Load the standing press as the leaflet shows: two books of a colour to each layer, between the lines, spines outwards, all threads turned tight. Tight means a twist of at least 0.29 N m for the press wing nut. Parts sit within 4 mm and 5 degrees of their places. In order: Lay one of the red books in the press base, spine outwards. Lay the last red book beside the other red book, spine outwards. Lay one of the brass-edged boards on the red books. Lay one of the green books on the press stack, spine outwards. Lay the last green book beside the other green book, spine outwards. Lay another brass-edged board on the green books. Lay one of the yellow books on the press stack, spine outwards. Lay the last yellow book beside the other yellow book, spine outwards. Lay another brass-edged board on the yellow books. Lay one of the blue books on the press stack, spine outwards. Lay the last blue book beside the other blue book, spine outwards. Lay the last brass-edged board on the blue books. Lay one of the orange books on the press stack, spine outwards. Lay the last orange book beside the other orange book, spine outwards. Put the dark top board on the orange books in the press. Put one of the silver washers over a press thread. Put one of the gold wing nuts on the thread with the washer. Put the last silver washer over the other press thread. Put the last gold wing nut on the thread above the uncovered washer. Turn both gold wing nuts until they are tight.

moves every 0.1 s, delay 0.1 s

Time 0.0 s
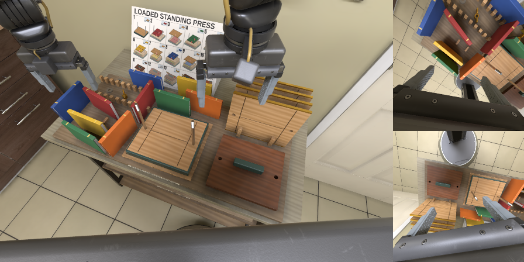C557 R519574313500600500400500493110e570470290 L414599347500600500600500507110e381513298

hold
R500497500 L500497500
R500491500e500491500 L500491500e500491500
R500482500e500482500 L500482500e500482500
R500475500e501476499 L500474499e500476500
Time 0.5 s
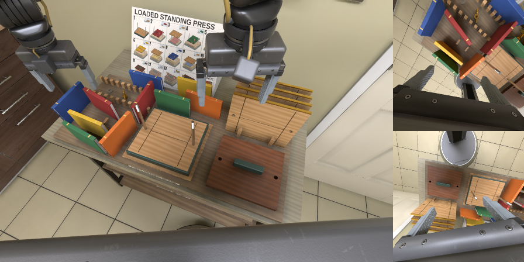C557 R519574313500600500400500493110e570471290 L414599347500600500600500507110e381514297

R501474499e502477498 L500473499e500476499
R501475499e501478498 L501475499e500477499
R500478500e500478500 L501478500e500478500
R500482500e498479502 L500482501e500480501
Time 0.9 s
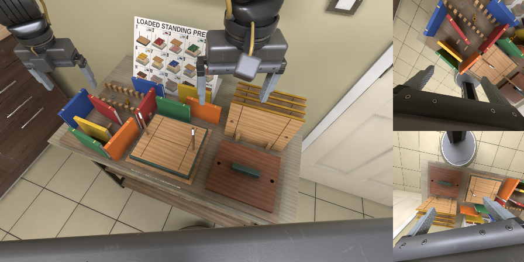C557 R519573313500600500400500493110e571469289 L414597347500600500600500507110e381512297

R500489500e498484504 L500489501e500485502
R500496500
hold
hold
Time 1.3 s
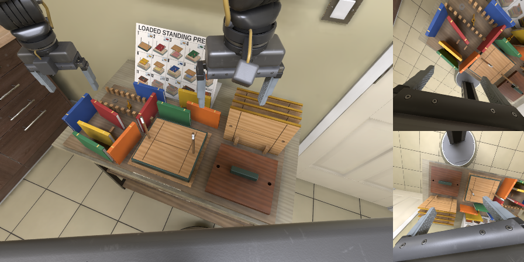C557 R519575313500600500400500493110e570470290 L414599347500600500600500507110e381513298

hold
hold
R502500501500505500500e506504506 L501498498500504500500
R505501502500511500500e511507511 L502497496500509500500
R510502505500521500500e514508510 L505496493500518500500
